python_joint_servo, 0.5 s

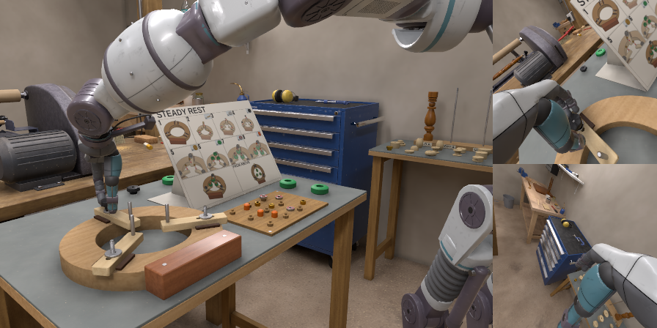R joints 113 21 -60 113 67 -115 78, 598 52 573, 0 0 -100, 100 0 0, 119, tips 21 -14 152, 30 130 154, 6 130 155. L joints 109 140 -118 79 -50 38 121, -35 935 81, -1 -1 -100, -90 -43 2, 50, tips 21 -22 154, 34 -93 155, 9 -93 154. Torso joints 517. Base. Camera -887 663 373, 97 -5 -24, -5 -100 0
right.servo_j([1.966, 0.375, -1.048, 1.969, 1.165, -2.012, 1.363])
right.gripper.move(0.119)
right.move_thumb(0.021, -0.014, 0.152)
right.move_index(0.030, 0.130, 0.154)
right.move_middle(0.006, 0.130, 0.155)
left.servo_j([1.898, 2.440, -2.065, 1.382, -0.878, 0.662, 2.105])
left.gripper.move(0.050)
left.move_thumb(0.021, -0.022, 0.154)
left.move_index(0.034, -0.093, 0.155)
left.move_middle(0.009, -0.093, 0.154)
torso.move(0.517)
base.move(0.000, 0.000, 0.000)

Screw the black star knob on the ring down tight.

right.servo_j([1.963, 0.376, -1.050, 1.969, 1.163, -2.009, 1.362])
left.servo_j([1.578, 2.367, -2.154, 1.561, -0.875, 0.171, 2.676])
left.gripper.move(0.051)
left.move_thumb(0.022, -0.022, 0.153)
torso.move(0.518)
